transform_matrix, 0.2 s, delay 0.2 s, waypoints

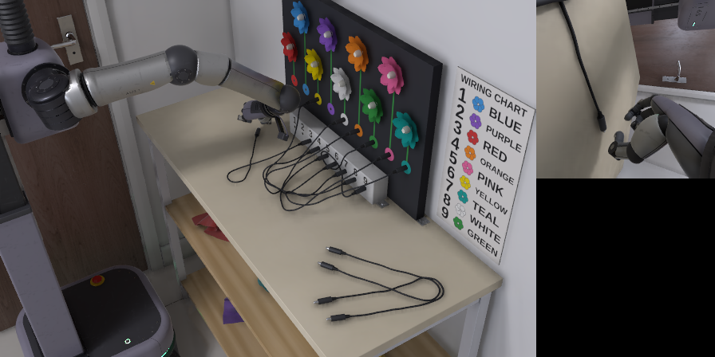R 572 -129 40, 37 51 -78, -77 64 5, 13, tips 14 21 90, 14 57 91, 6 37 62, -8 34 55. Base. Camera -101 -1474 1013, 36 70 -62, 87 -50 -6
matrix: -0.520 -0.768 0.373 0.572 -0.578 0.638 0.509 -0.129 -0.629 0.049 -0.776 0.040; gripper: 0.013; thumb: 0.014 0.021 0.090; index: 0.014 0.057 0.091; middle: 0.006 0.037 0.062; ring: -0.008 0.034 0.055
base: 0.000 0.000 0.000

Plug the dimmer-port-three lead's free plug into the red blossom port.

matrix: -0.521 -0.768 0.373 0.571 -0.577 0.638 0.509 -0.129 -0.629 0.050 -0.776 0.021; index: 0.014 0.058 0.091; middle: 0.006 0.036 0.062
